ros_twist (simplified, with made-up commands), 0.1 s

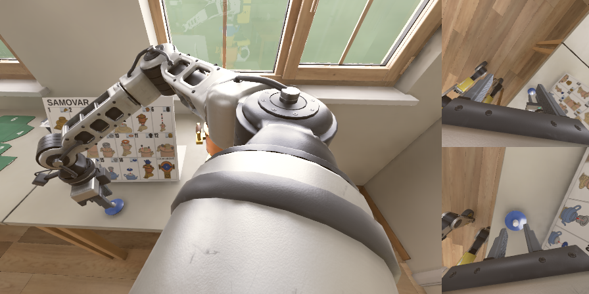R 469 -197 62, -1 0 -100, 71 -70 0, 34. L 524 47 306, 0 0 -100, 62 -78 0, 90. Base. Head -72 45. Camera 66 -77 523, 22 -67 -71, -95 -32 0

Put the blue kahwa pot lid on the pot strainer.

right_twist: {linear: {x: -0.001, y: -0.001, z: -0.005}, angular: {x: 0.00, y: 0.00, z: 0.00}}
right_gripper: {position: 0.034}
left_twist: {linear: {x: 0.000, y: 0.000, z: 0.000}, angular: {x: 0.00, y: 0.00, z: 0.00}}
left_gripper: {position: 0.090}
cmd_vel: {linear: {x: 0.000, y: 0.000}, angular: {z: 0.00}}
head: {pan: 0.00, tilt: 0.00}
